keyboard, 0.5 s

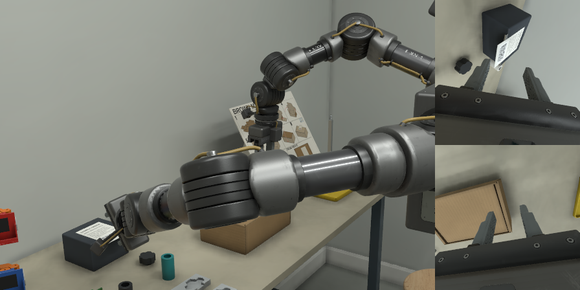R 122 444 1398, -5 100 4, 62 0 79, 44. L -246 482 1064, -41 46 79, -41 -86 29, 60. Base. Camera 607, -1 27 96, 100 3 0

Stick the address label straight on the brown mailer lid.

L> a5 f12 w12
